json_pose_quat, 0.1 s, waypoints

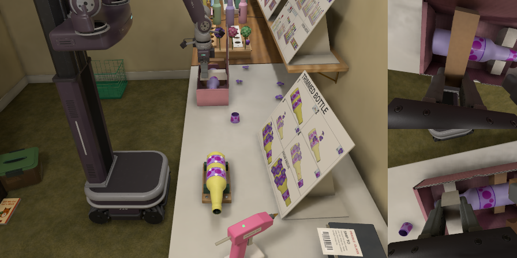R 476 -64 125, 0 0 -100, 0 100 0, 29. L 467 60 126, 0 -1 -100, 0 -100 1, 29. Base. Camera 529 -1417 777, -7 82 -57, 100 5 -5
{"right": {"position": [0.476, -0.064, 0.125], "rotation": [0.001, 0.001, 1.000, 0.001], "gripper": 0.029}, "left": {"position": [0.467, 0.060, 0.126], "rotation": [0.006, 1.000, -0.001, -0.002], "gripper": 0.029}, "base": [0.000, 0.000, 0.000]}

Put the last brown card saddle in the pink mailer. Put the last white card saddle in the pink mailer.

{"right": {"position": [0.472, -0.069, 0.103], "rotation": [-0.002, 0.001, 1.000, 0.000], "gripper": 0.000}, "left": {"position": [0.465, 0.061, 0.103], "gripper": 0.000}}
